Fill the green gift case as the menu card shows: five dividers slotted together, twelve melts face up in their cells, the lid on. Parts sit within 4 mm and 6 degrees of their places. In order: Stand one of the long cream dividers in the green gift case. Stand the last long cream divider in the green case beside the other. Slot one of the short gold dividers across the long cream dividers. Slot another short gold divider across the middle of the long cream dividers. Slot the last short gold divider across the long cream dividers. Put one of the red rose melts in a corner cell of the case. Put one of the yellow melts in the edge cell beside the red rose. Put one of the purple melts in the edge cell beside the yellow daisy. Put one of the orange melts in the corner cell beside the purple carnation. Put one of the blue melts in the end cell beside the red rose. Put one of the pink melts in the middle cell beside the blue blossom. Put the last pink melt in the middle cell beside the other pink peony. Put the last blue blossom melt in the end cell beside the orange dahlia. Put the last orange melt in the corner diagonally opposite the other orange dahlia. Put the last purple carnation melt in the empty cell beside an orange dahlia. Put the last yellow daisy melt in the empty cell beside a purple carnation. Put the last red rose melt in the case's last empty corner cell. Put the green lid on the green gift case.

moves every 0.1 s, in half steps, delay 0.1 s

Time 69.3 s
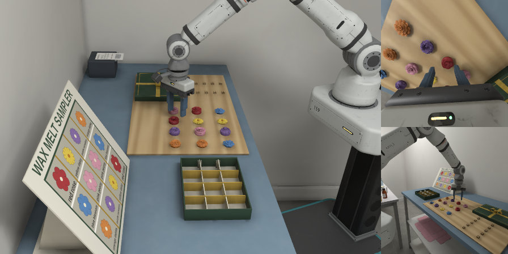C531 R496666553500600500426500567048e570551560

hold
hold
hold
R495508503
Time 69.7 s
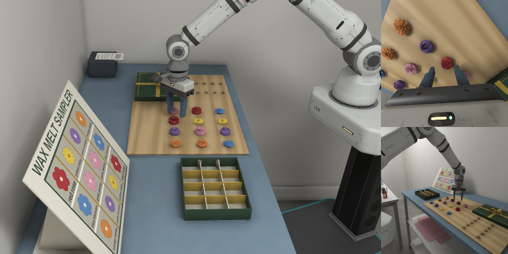C531 R496667553500600500425500566048e570552560

R490518505
R492526506500498500500
R495524503
R499522502
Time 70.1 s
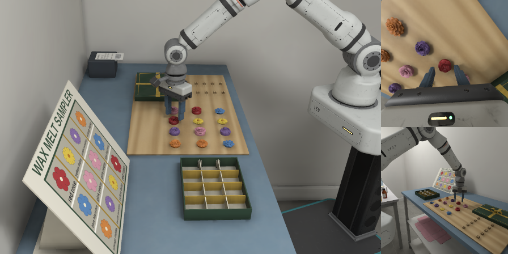C531 R495671554500600500425500566048e568554560

R500516500
R500512500
R500508500
hold
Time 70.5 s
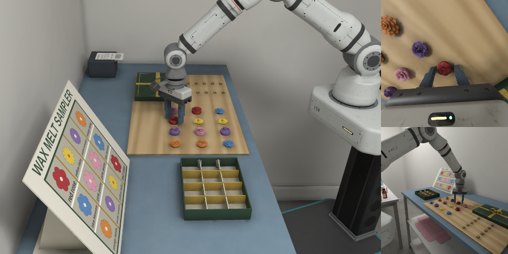C531 R494675554500600500425500566048e566557560

hold
R500500500500500500485
hold
hold
hold
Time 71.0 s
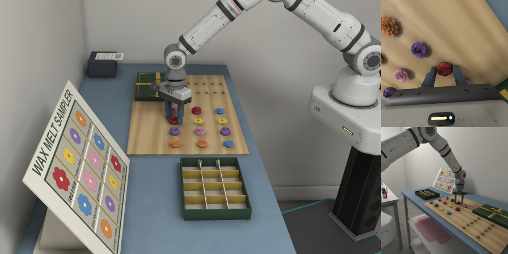C531 R494675554500600500425500566037e566557560

R502500501500500500496
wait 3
R500490500
R501478498
R502464494
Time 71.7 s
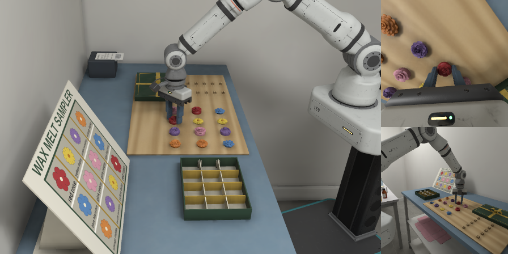C531 R494674554500600500425500566035e566557560

R503456484
R505456460
R509462437
R513474417
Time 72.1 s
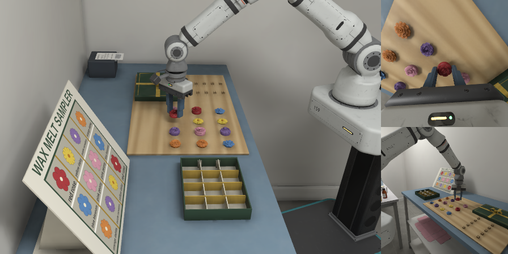C531 R495666550500600500425500566035e570552558

R514486402
R514494397
R514498397
R515500398
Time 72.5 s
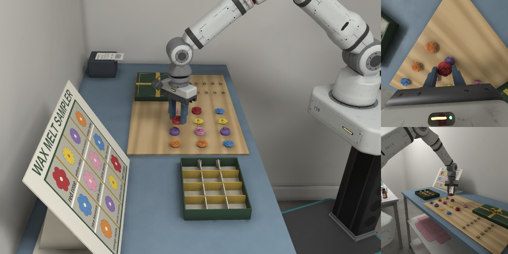C531 R498662530500600500425500566035e573550548

R515500398
R515500398
R515500398
R514498397499502502500
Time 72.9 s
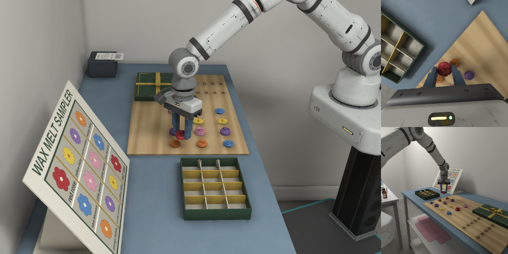C531 R502662508500600500425500566035e574553537

R514500397
R515500398500500500500
R515500398
R514500397
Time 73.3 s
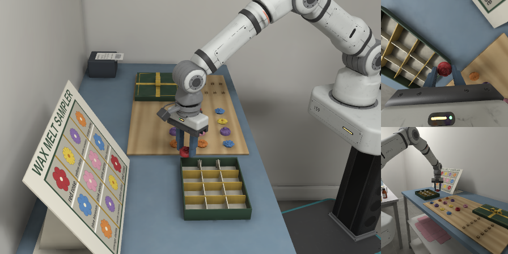C531 R505662486500600500425500566035e576558525

R514500397
R515500398
R514502399
R512506411
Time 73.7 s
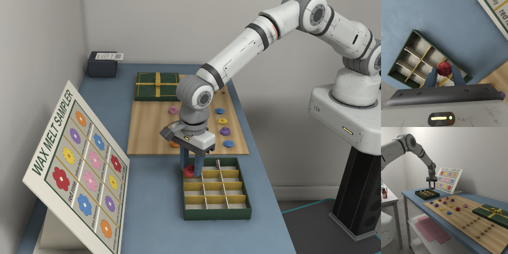C531 R509662463500600500425500566035e578566514

R511508428
R507508451
R504508467
R503508481
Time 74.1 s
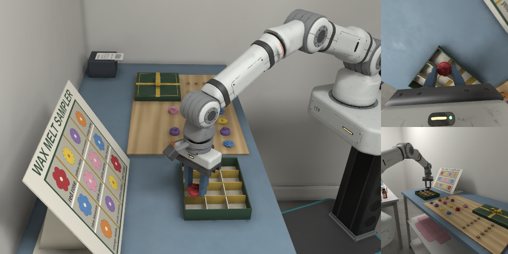C531 R511664447500600500425500566035e579577505

R502506488
hold
R501502498
hold
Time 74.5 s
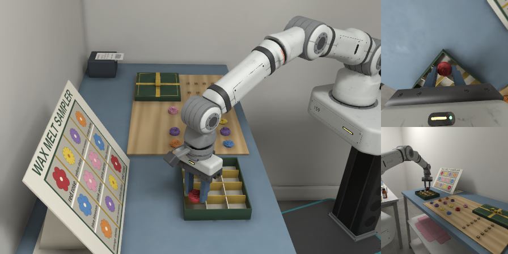C531 R512665445500600500425500566035e579580504

hold
hold
R502506501
R503512503
R502514501
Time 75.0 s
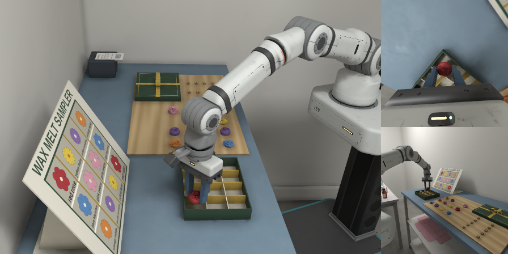C531 R512666445500600500425500566035e579580504

R500512500
R500512500
R500510500
hold
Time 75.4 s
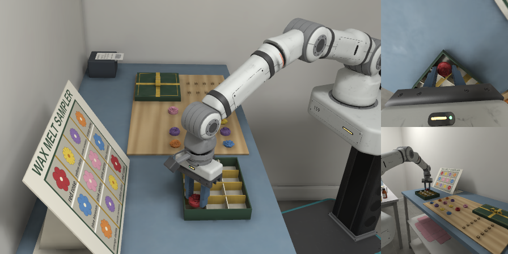C531 R512669445500600500425500566035e578581503

R502502501502500501510
R502502501502500501503
hold
hold
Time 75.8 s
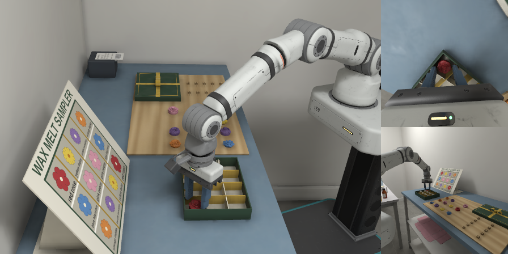C531 R512670445500600501425499566038e578581503

R500498500
hold
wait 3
R500490500
R502478504
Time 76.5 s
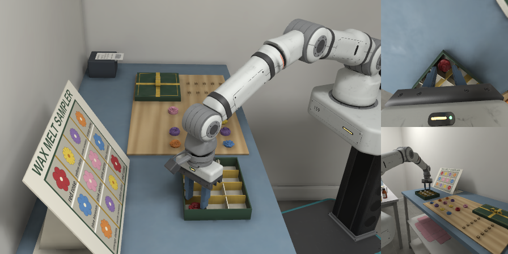C531 R512670445500600501425499566038e578581503

R502474523
R502476544499500502509
R504482566
R506488583
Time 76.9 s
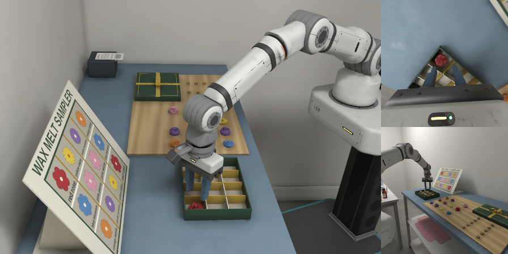C531 R512666449499600500425499566038e579574506

R504494598
R505498606500500497500
R506498610
R508498611
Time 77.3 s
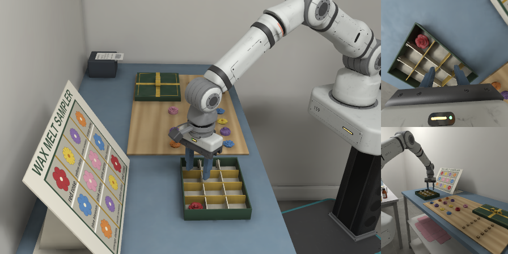C531 R513664469500600500425500566047e580560517

R508498611
R506500610
R506500610
R506500610
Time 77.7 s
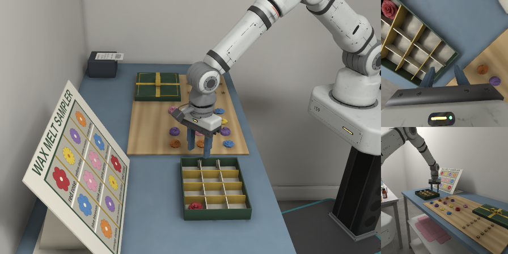C531 R514664494500600499425500566047e580550529

R505500612
R505500612
R506498610
R506500610
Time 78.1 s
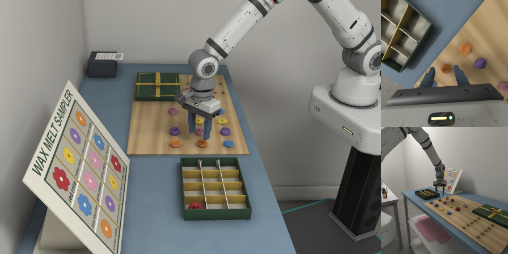C531 R515664518500600499425500566047e581543542

R505500609
R506502607
R505504593
R504506576
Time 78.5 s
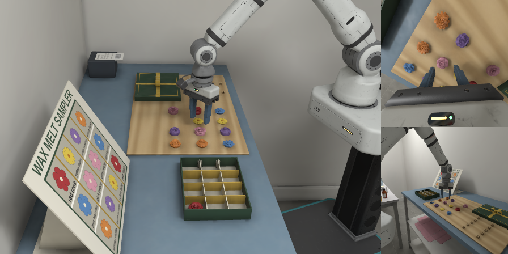C531 R516664541500600500425500566047e581540554

R502508554
R503508537
R502508523
R501506511
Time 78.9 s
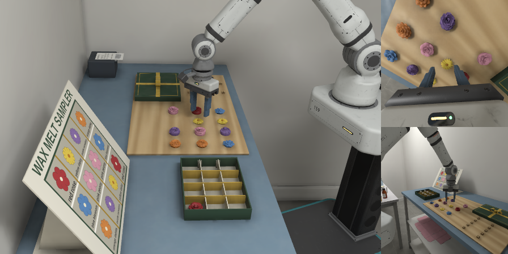C531 R516666554500600500425500566047e581540560

R499506504
hold
hold
hold
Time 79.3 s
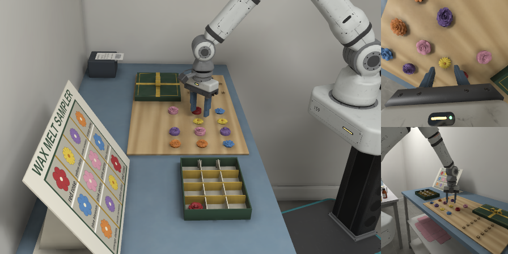C531 R516667556500600500425500566047e580540561

hold
R500510500
R500522500
R499530502
R499530502
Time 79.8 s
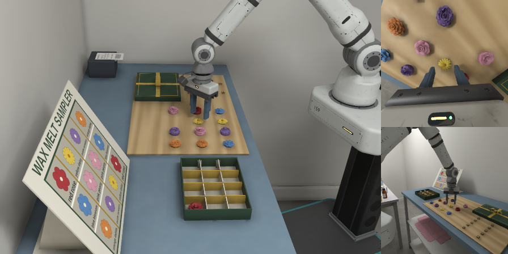C531 R516670556500600500425500566047e579541561

R500526500
R500518500
R500512500
R500506500
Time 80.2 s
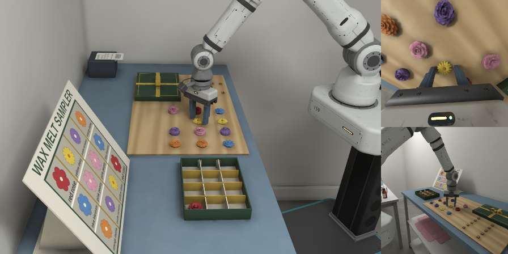C531 R516675556500600500425500566047e576545561

R500504500
R500502500500500500485
hold
hold
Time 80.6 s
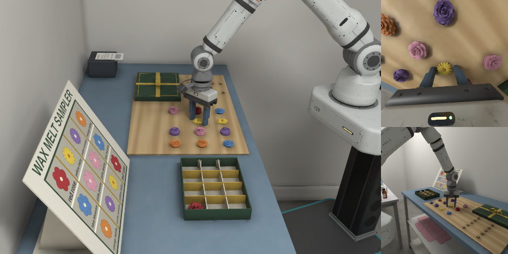C531 R516676556500600500425500566047e575545561

hold
hold
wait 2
R501500498498500499496
hold
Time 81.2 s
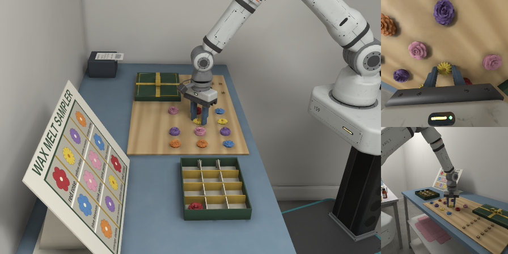C531 R516676556500600500425500566035e575545561

hold
hold
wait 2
R502492501
R500480500
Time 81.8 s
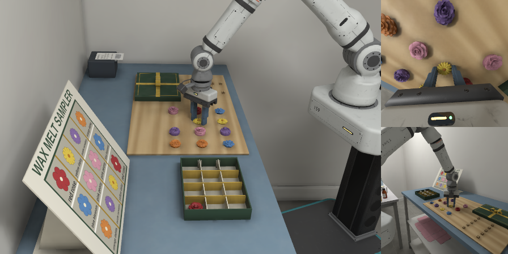C531 R516676556500600500425501566035e575545561

R498464496
R500456487
R500454463
R496460439
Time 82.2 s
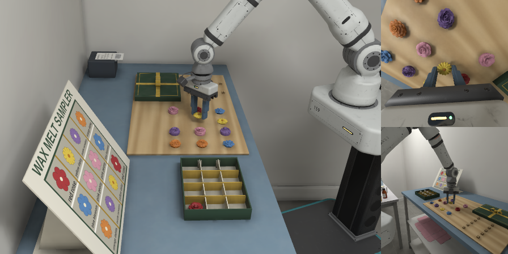C531 R516668554500600500425500566035e578542561

R494472417
R495484404500500500500
R494494398
R494498398
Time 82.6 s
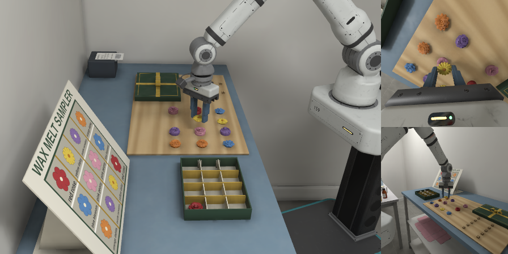C531 R515663535500600500425500566035e581540552

R494500398
R494500398
R494500398
R494500398
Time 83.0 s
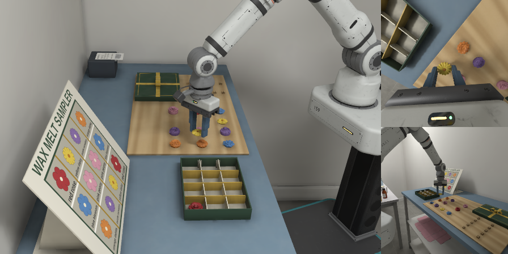C531 R514663513500600500425500566035e581544541

R494500398
R494500398
R493500397
R493500397
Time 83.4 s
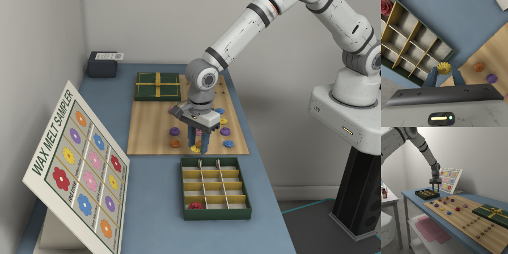C531 R513663491501600500425500566035e580550530

R494500398500500503500
R494502401
R495504412
R497508429
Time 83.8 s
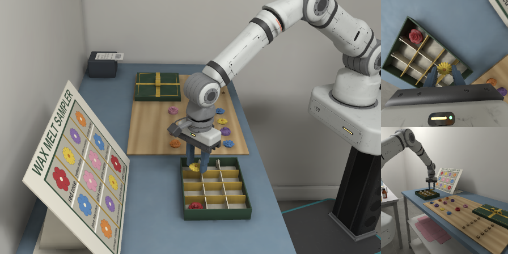C531 R512663469500600500425499566035e580559518

R497508451
R497508466
R498508480
R501506490
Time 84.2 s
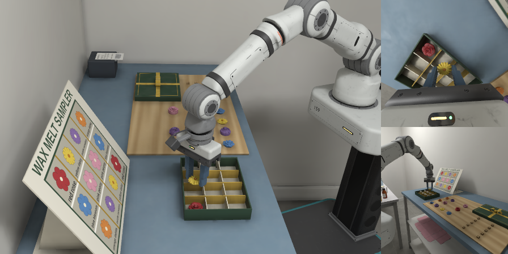C531 R512665459500600500425500566035e579567512

R500504497
R500502500
hold
hold
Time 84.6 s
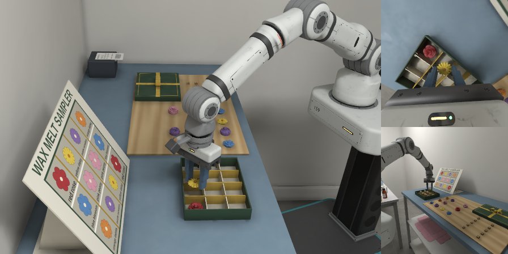C531 R512666458500600500425500566035e579568511

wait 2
R500504500
R500510500
R500512500
R499512502
